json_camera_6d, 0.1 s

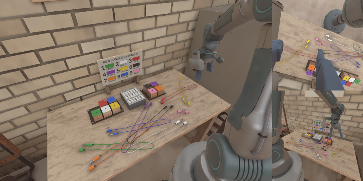R 367 -80 756, 3 77 64, -84 36 -40, 90. Base. Camera 760, -3 -77 -64
{"arm": {"position": [0.367, -0.080, 0.756], "rotation": [0.537, 0.528, -0.658, -0.843, 0.362, -0.397], "gripper": 0.090}, "base": [0.000, 0.000, 0.000]}

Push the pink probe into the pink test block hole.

{"arm": {"position": [0.367, -0.082, 0.755], "rotation": [0.537, 0.527, -0.659, -0.843, 0.361, -0.398], "gripper": 0.050}, "base": [0.000, 0.000, 0.000]}
